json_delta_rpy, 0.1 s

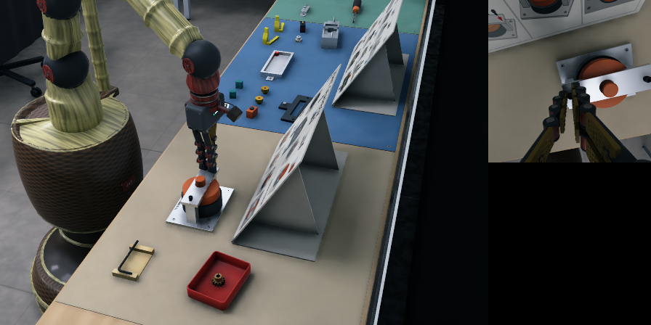R 614 -126 91, 0 1 -100, 1 -100 -1, 7. Base. Camera 1268 -1045 933, -41 68 -60, 86 51 -2

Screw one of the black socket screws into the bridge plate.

{"arm": {"position": {"x": -0.5, "y": 0.5, "z": 0.9}, "rotation": {"roll": 0.1, "pitch": 0.1, "yaw": 0.1}, "grip": 0.11}}
